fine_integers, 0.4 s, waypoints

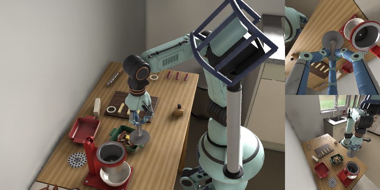R 297 290 273, -2 -1 -100, 98 18 -2, 13, tips 0 -15 146, 11 7 146, -14 8 146. Base. Camera 73 1110 1122, 19 -74 -64, -97 -24 -1
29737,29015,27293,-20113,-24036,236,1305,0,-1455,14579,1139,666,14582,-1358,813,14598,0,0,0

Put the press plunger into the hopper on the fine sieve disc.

37584,37080,30186,-20156,-24087,199,0,0,17,13798,-641,-336,13403,522,-298,13409,4,0,0
